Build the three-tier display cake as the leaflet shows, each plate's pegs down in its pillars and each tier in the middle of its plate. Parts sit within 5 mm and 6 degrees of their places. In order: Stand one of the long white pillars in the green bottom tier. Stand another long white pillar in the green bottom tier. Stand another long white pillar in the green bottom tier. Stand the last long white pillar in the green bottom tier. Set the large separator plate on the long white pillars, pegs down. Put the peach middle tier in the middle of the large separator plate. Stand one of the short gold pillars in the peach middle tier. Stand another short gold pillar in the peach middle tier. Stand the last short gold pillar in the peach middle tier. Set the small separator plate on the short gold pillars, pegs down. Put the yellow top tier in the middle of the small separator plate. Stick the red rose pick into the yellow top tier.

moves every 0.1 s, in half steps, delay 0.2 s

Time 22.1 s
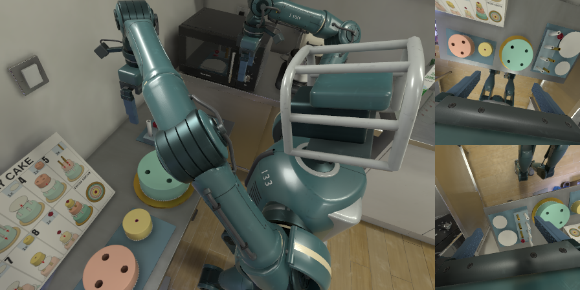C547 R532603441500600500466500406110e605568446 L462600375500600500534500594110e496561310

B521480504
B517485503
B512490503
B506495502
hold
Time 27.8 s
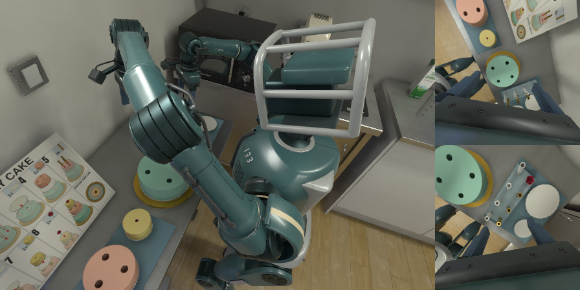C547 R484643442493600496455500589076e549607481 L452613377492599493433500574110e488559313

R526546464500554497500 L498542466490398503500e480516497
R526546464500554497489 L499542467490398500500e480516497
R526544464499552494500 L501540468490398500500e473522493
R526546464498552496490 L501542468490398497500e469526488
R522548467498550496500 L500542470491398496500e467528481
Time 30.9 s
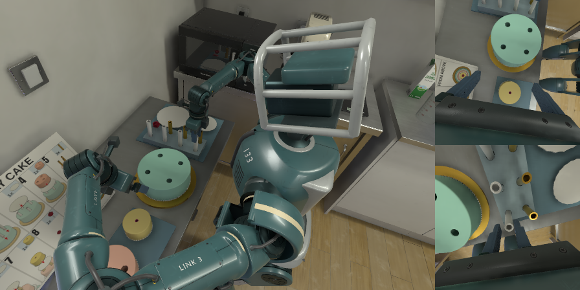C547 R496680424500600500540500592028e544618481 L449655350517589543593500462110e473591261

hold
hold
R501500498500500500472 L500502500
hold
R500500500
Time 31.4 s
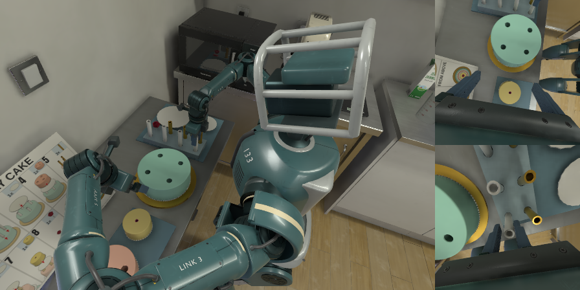C547 R496683424500600500540500592028e544618481 L449656350517589542593500462110e473592261

hold
hold
hold
hold
hold
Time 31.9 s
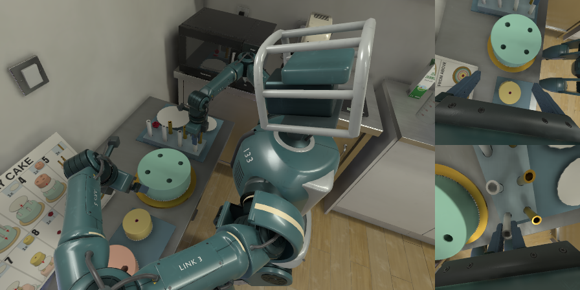C547 R497683424500600500540500592016e544618481 L449656350517589542593500462110e473592261

R500478500
R500454500
R500426500
R498408496
R493400482500502500500
R483408463
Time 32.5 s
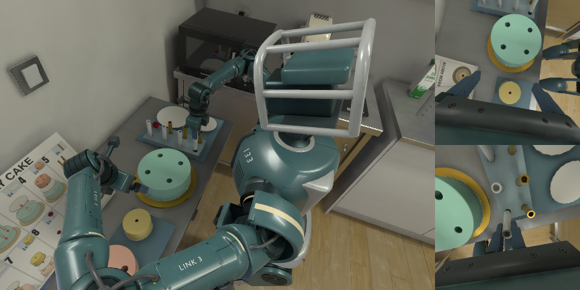C547 R496672424500600500540500592016e545615481 L449656350517589542593500462110e473592261

R471442432e430458461
R458474408e409464446
R455496395
R453504394
R455506393
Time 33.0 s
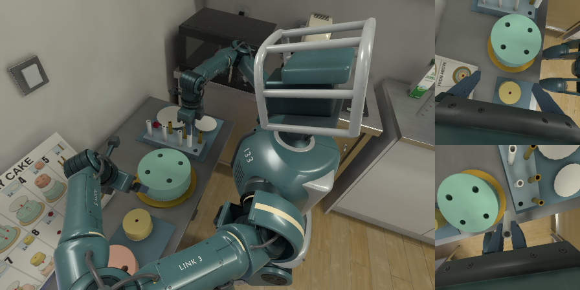C547 R490656408501600500540500592016e532605473 L449656350517589542593500462110e473592261

R453504394
R454504397
R459506403
R470514429
R480522456
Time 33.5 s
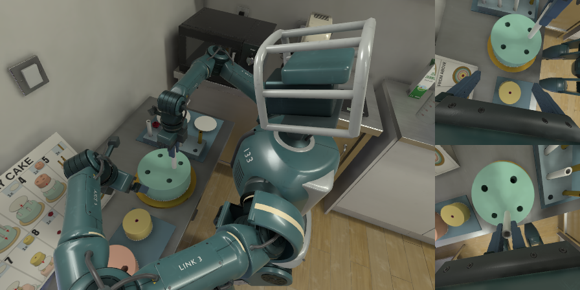C547 R478657381501600500540500591016e509603451 L449656350517589542593500462110e473592261

R491518481
hold
hold
hold
hold
hold
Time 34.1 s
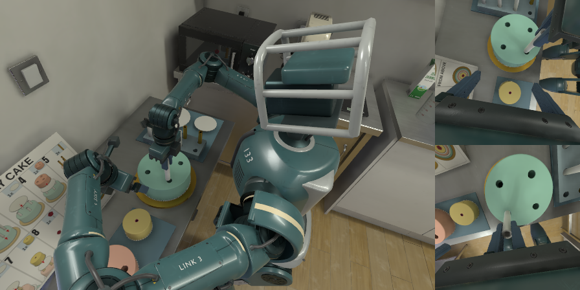C547 R474660373501600500540500591016e503604441 L449656350517589542593500462110e473592261

hold
R500502500
R504504498
R507508498
R507510498
R503510500
R500510500
R500510500
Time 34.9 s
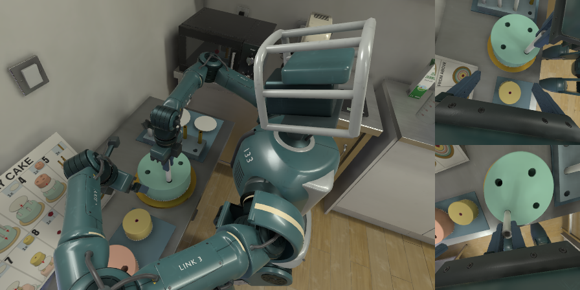C547 R475662372500600500540500591016e503605442 L449656350517589542593500462110e473592261

R500510500
R500508500
R500506500
hold
hold
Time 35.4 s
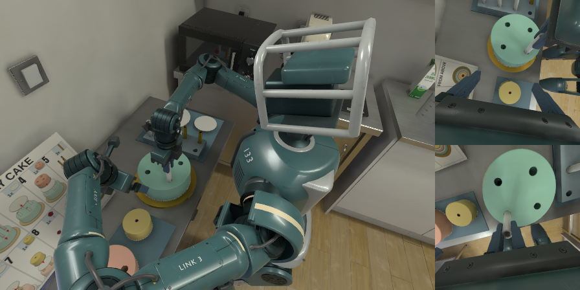C547 R475664372501600500541500591016e503606442 L449656350517589542593500462110e473592261

hold
R500514500
R500530500
R500544500
R500548500500498503500
R501546498
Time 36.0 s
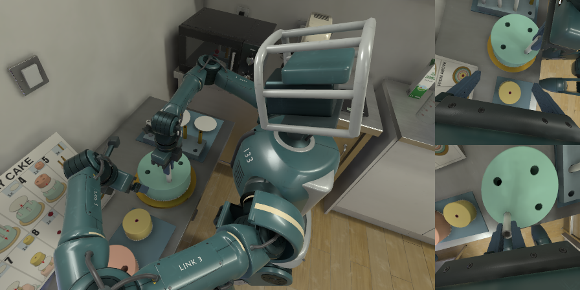C547 R475669372501600500541500591016e502609442 L449656350517589542593500462110e473592261

R500536500500500500514
R500520500
hold
R500500500
hold
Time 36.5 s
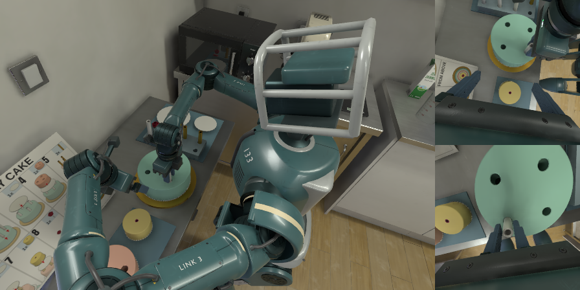C547 R476678372500600500540500592030e502613441 L449656350517589542593500462110e473592261

hold
hold
R500482500500500500504
R500462503500500500510
R501442513e512460511
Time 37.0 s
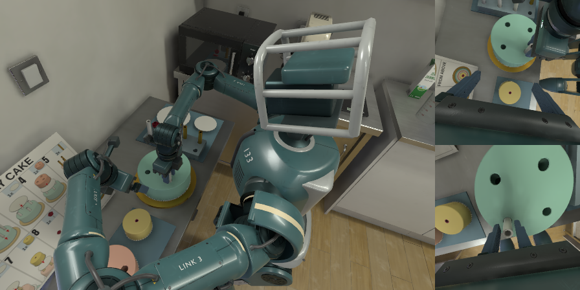C547 R476677372500600500540500592031e502612441 L449656350517589542593500462110e473592261

R502436531e519460524
R502456561
R505486588
R507504602
R506506604
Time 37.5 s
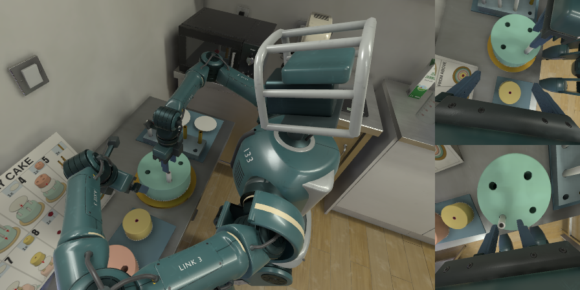C547 R476665379500600500540501592040e506606447 L449656350517589543593500462110e473592261

R506504601
R506504604
R506506604
R506506601501500498500
R506504596
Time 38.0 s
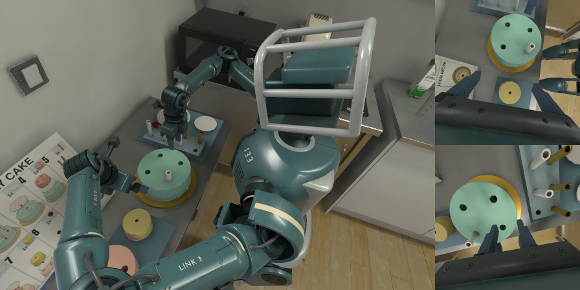C547 R477666405500600499540501592040e521608466 L449656350517589543593500462110e473592261

R505506588
R503514564
R501522536
R501516513
R500506503
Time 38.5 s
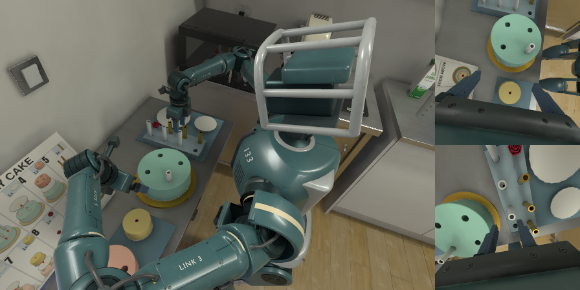C547 R479668429500600499540501592040e536611477 L449656350517589542593500462110e473592261

hold
hold
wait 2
R498514499500500500497
R498530499500500500491
R500546500
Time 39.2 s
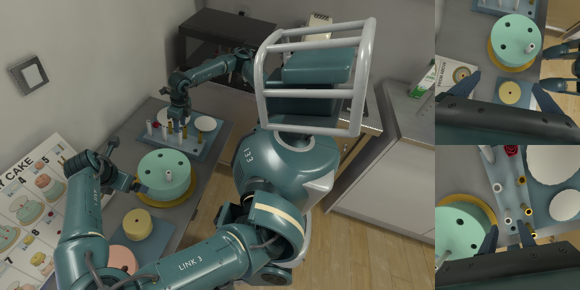C547 R479671430500600500540500592040e537612477 L449656350517589542593500462110e473592261

R500552500500500500497e497516500
R500548500e496514499
R500534500e498510499
R500520500
hold
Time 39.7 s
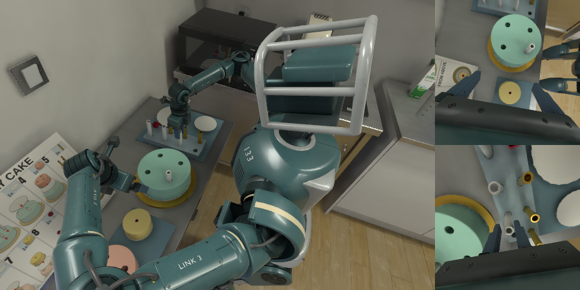C547 R479682430500600500540500592028e536616477 L449656350517589542593500462110e473591261

hold
R501500498500500500472
hold
hold
hold
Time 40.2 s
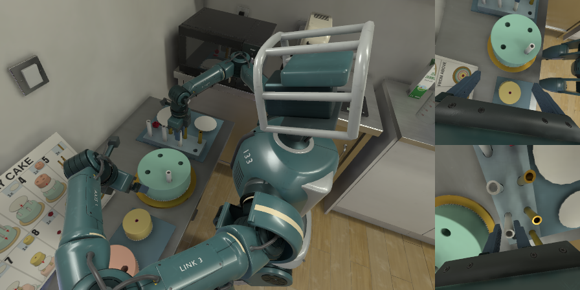C547 R479683430500600500540500592018e536617477 L449656350517589542593500462110e473593261

hold
hold
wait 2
R500478500
R500454500
R500426500
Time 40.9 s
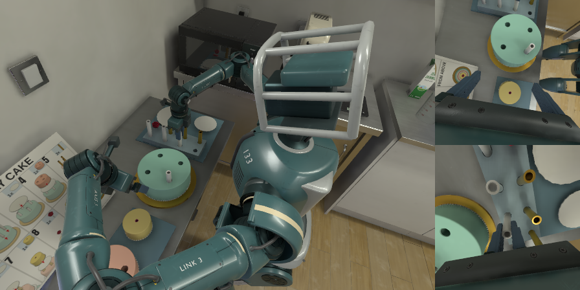C547 R479682430500600500540500592016e536617477 L449656350517589542593500462110e473593261

R498408499
R492400484
R483404463
R467438434e443460459
R454472410
